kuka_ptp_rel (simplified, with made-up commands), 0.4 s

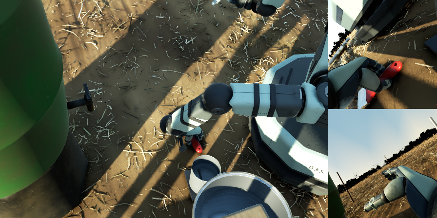R joints 144 -11 16 130 59 86 137, 544 -96 466, 62 78 4, 75 -61 26, 81, tips 13 -10 103, 18 89 104, 3 90 105, -11 90 102. L joints 92 19 6 69 -25 -54 -123, 426 224 11, -7 0 -100, 55 83 -4, 21, tips 14 -25 103, 17 -59 104, 3 -59 104, -11 -59 102. Torso joints 18. Camera 246 921 1194, 24 -54 -81, -90 -43 2

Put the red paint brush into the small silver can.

R: PTP_REL {A1 0.03, A2 0.13, A3 0.09, A4 0.05, A5 0.00, A6 0.05, A7 -0.14}
L: PTP_REL {A1 3.13, A2 0.08, A3 -1.16, A4 3.24, A5 -0.13, A6 0.40, A7 0.12}
L: GRIP(6.2)
L: SET_thumb({thumb_x -0.3, thumb_y -2.2, thumb_z -1.0})
L: SET_index({index_x -0.4, index_y 2.7, index_z -0.8})
L: SET_middle({middle_x -0.1, middle_y 1.0, middle_z -0.1})
L: SET_ring({ring_x 0.9, ring_y 3.3, ring_z -0.7})
